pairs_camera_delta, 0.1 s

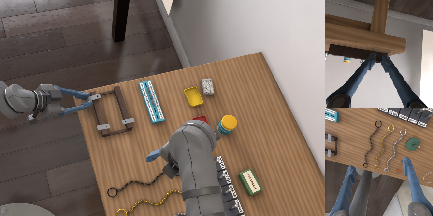R 21 176 1012, -16 42 89, 71 68 -19, 124. L -255 -24 1290, 69 -2 72, -38 -86 33, 15. Camera 1211, 16 -42 -89

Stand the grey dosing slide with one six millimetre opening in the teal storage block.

L: position x=+9 y=-5 z=-14 rotation rx=-6.0 ry=-0.9 rz=-5.2 grip=-5
